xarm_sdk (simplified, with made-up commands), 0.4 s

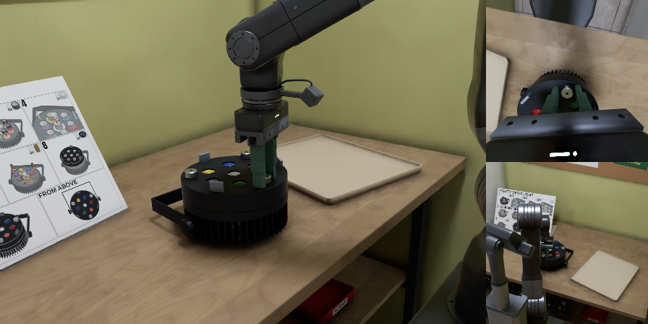R 430 109 118, 0 0 -100, -26 97 0, 31. Base. Camera -49 677 414, 64 -69 -34, -74 -67 -4
arm.set_servo_cartesian([429.8, 109.2, 118.1, -179.9, -0.1, -165.1])
arm.set_gripper_position(243)
base.move(0.0, 0.0, 0.0)

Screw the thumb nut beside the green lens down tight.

arm.set_servo_cartesian([430.1, 109.3, 118.0, -179.8, -0.1, -165.0])
arm.set_gripper_position(3)
base.move(0.0, 0.2, 0.0)
